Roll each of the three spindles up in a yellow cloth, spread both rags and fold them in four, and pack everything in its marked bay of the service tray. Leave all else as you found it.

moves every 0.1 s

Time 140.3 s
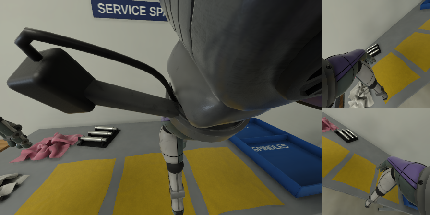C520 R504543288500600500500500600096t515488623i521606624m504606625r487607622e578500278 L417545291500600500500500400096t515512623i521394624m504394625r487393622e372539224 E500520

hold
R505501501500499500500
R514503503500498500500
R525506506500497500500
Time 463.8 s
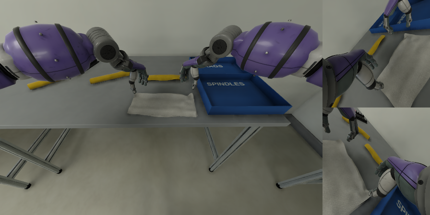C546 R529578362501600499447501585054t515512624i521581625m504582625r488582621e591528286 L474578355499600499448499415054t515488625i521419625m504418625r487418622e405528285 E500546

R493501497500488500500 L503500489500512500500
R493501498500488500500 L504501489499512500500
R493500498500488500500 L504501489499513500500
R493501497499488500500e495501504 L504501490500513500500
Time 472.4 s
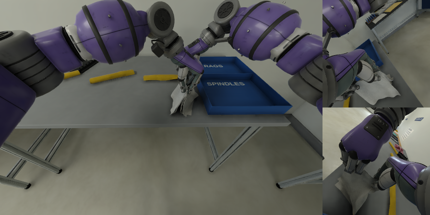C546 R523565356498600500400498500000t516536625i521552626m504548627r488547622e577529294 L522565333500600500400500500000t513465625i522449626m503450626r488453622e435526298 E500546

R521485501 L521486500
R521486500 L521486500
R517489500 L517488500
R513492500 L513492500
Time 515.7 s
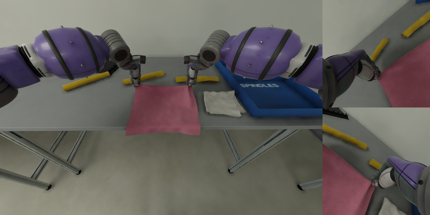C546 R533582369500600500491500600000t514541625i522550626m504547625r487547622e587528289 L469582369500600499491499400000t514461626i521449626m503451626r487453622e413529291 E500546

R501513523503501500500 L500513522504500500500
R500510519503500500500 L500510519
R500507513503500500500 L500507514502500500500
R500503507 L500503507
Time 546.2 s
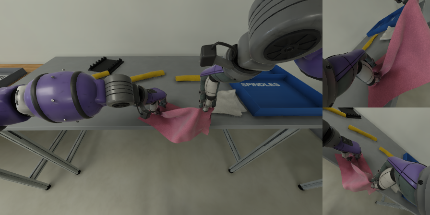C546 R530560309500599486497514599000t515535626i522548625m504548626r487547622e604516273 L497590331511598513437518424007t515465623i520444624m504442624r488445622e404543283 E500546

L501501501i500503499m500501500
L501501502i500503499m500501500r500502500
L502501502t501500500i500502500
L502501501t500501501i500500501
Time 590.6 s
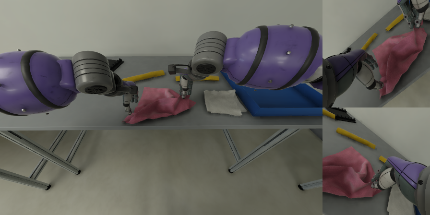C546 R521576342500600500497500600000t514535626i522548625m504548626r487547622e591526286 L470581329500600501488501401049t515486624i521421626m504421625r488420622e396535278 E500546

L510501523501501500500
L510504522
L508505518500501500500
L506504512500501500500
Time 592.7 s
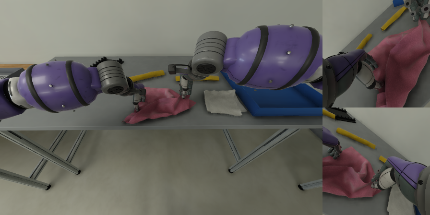C546 R521576342500600500497500600000t514535626i522548625m504548626r487547622e591526286 L474592342500600501479501402042t515482624i521425626m504425625r488424622e402540282 E500546

Li500505500m500505500r500505500
Lt500496500i500506500m500505500r500505500
Lt500496500m500505500r500505500
Lt500496500i500506500m500505500r500505500
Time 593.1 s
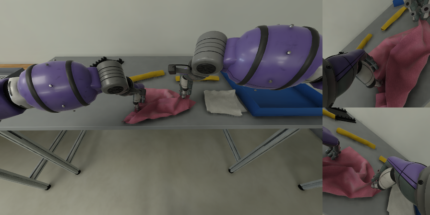C546 R521576342500600500497500600000t514535626i522548625m504548626r487547622e591526286 L474592342500600501479501402032t515478624i521431626m504431625r488431622e402540282 E500546

Lt500496500i500506500m500505500r500505500
Lt500496500i500506500m500505500r500505500
Lt500496500i500506500m500505500r500505500
Lt500495500i500506500m500505500r500505500
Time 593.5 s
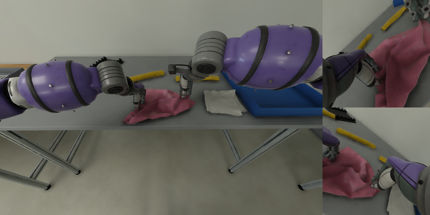C546 R521576342500600500497500600000t514535626i522548625m504548626r487547622e591526286 L474592342500600501479501402022t515474624i521436626m504437625r488436622e402540282 E500546

Lt500495500i500507500m500505500r500505500
Lt500495500i500507499m500505500r500506500
Lt500495500i500507499m500505500r500506500
Lt500495500i500507500m500505500r500506500
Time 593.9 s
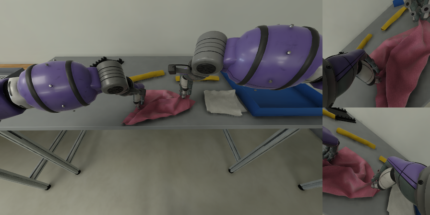C546 R521576342500600500497500600000t514535626i522548625m504548626r487547622e591526286 L474592342500600501479501402010t515469625i521445626m504444625r488444622e402540282 E500546

Lt500494500m500505500r500506500
Lt500493500i500507499m500505500r500506500
Lt500493500i500507498m500505500r500506500
Lt501492499m500505500r500505499
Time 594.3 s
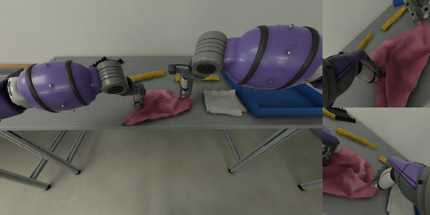C546 R521576342500600500497500600000t514535626i522548625m504548626r487547622e591526286 L474592342500600501479501402001t514465626i521450626m504449626r488451622e402540282 E500546

Lt501495499i500503499m500501500
Lt501490497i499505498m500503499
Lt501485496i499508497m501504498
Lt502483495i499509497
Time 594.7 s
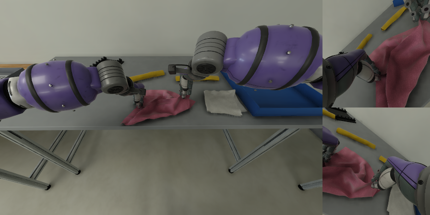C546 R521576342500600500497500600000t514535626i522548625m504548626r487547622e591526286 L474592342500600501479501402000t514464626i521452625m504450626r488453621e402540282 E500546

hold
hold
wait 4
R501499500 L500499500
R501498500 L500494499500499500500
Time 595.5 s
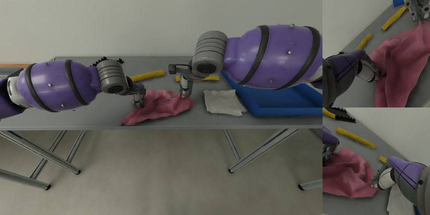C546 R521576342500600500497500600000t514535626i522548625m504548626r487547622e591526286 L474591342500600501479501402000t515463625i522451625m504450626r488453621e402540282 E500546

R501496500 L499488499500497499500e499491500
R501494499 L498483499500496499500t501485495m500504498
R502493499 L498482499500496500500
R502493498 L498482499500497501500
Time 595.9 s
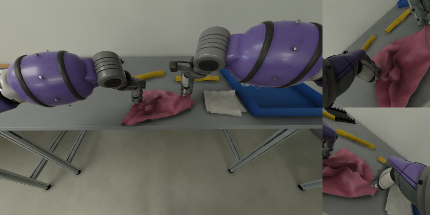C546 R521574341500600500497500600000t514535626i522548625m504548626r487547622e592525286 L474585342500600501485501401000t515462625i522451625m504452625r488453621e402537282 E500546

R502492498 L498482499500496500500
R502492498 L497482498499496500500
R502492498 L497482497499496500500
R503492497e502492498 L497482497499496500500
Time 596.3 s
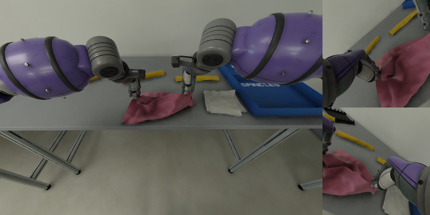C546 R522570340500600500497500600000t514535626i522548625m504548626r487547622e593523285 L473577341500600500490500400000t515462625i522451625m504452625r488453621e402534283 E500546

R503492496 L496482497
R503491495499500500500 L496482496499497501500e500488500
R503490495 L496482495e499488499
R504491495498500500500 L497484494499498500500e498489498
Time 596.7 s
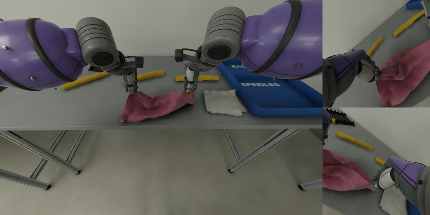C546 R523567338500600499497501600000t514535626i522548625m504548626r487547622e594520283 L471570339500600499494499400000t515462625i522451625m504452625r488453621e401529282 E500546

R504492495 L496484494498499500500e498492498
R503491495498500500500 L496483495498499500500e498492498
R503493496 L497487496498499500500
R502494497 L498490497499499500500
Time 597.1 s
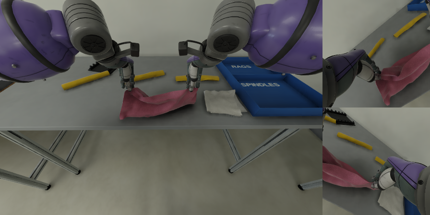C546 R525563336500600497497503600000t514535626i522548625m504548626r487547622e595518282 L470564337500600497495497400000t515462625i522451625m504452625r488453621e400526281 E500546

R501498498 L499496498
L500498499
hold
hold
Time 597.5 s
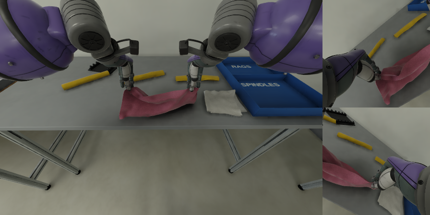C546 R525563336500600497497503600000t514535626i522548625m504548626r487547622e596518282 L469563336500600497496497400000t515462625i522451625m504452625r488453621e400526281 E500546

hold
hold
hold
hold
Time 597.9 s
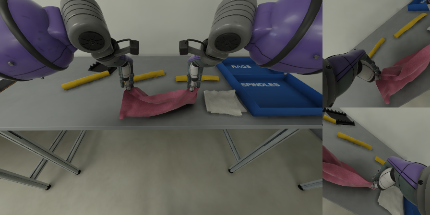C546 R525563336500600497497503600000t514535626i522548625m504548626r487547622e596518282 L469563336500600497496497400000t515462625i522451625m504452625r488453621e400526281 E500546

hold
hold
hold
hold
hold
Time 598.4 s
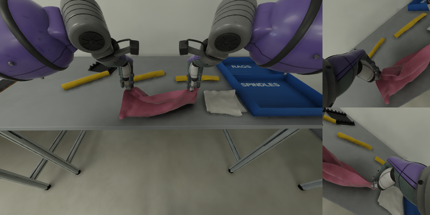C546 R525563336500600497497503600000t514535626i522548625m504548626r487547622e595518282 L469563336500600497496497400000t515462625i522451625m504452625r488453621e400526281 E500546

hold
hold
hold
R501497498 L500497498
R501493496499500500500 L499493496499499500500
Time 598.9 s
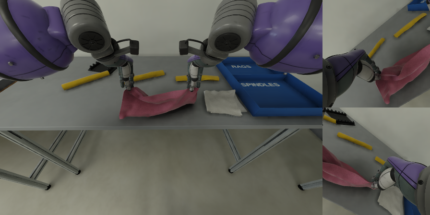C546 R525562336500600497497503600000t514535626i522548625m504548626r487547622e596518281 L469562336500600496496497400000t515462625i522451625m504452625r488453621e400525281 E500546

R501489494 L499489494
R502487492498501500500 L499487492499499500500
R502486491 L499487491
R502487490 L499487490498500500500
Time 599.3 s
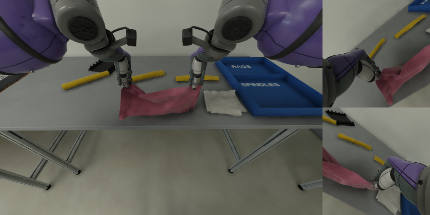C546 R526557332500600495498505600000t514535626i522548625m504548626r487547622e596516280 L469557333500600495497495400000t515462625i522451625m504452625r488453621e400523281 E500546

R502489489498500499500 L499489489
R502490489 L499490489498499500500
R502491487498500500500 L499491487498499500500
R502493486498501500500 L499493486498500501500
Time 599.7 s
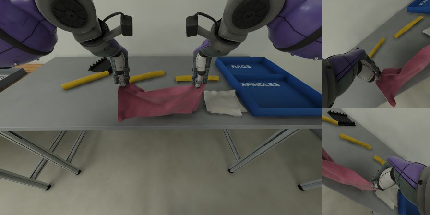C546 R527553327500600493498507600000t514535626i522548625m504548626r487547622e598514279 L469553328500600492498492400000t515462625i522451625m504452625r488453621e399521280 E500546

R502494485497501500500 L499494485498500501500
R502496485 L498496485498500500500
R502498484498500500500 L499497485497500500500e496496496
R501499484498500500500 L499499484e495495495
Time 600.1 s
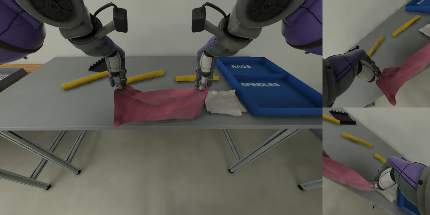C546 R528551321500599490499510599000t514535626i522548625m504548626r487547622e599513277 L468551321500599490498490401000t515462625i522451625m504452625r488453621e398520278 E500546

R501500484498500500500 L499500484498500500500
R501501484498499500500 L499501484498500500500
R501502484498499500500 L500502484
R500503485498500500500 L500504484499500500500
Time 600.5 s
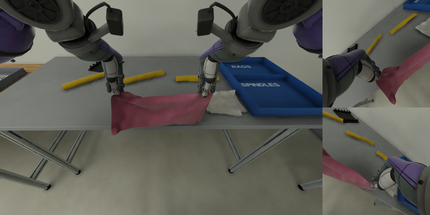C546 R528552314500599487498513599000t514535626i522548625m504548626r487547622e601513275 L468552314500599488498488401000t515462625i522451625m504452625r488453621e396519277 E500546

R500503487e503497496 L500504487
R500503491 L500503491499500500500
R500502495 L500501495499500500500
hold
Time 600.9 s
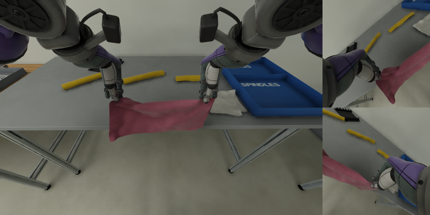C546 R528553310500599486499514599000t514535626i522548625m504548626r487547622e602512274 L468553310500599487498487401000t515462625i522451625m504452625r488453621e395519276 E500546

R500500500
hold
hold
hold
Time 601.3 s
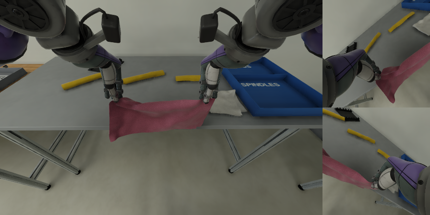C546 R528553310500599486499514599000t514535626i522548625m504548626r487547622e602512274 L468553310500599486498486401000t515462625i522451625m504452625r488453621e395519276 E500546

hold
hold
hold
hold
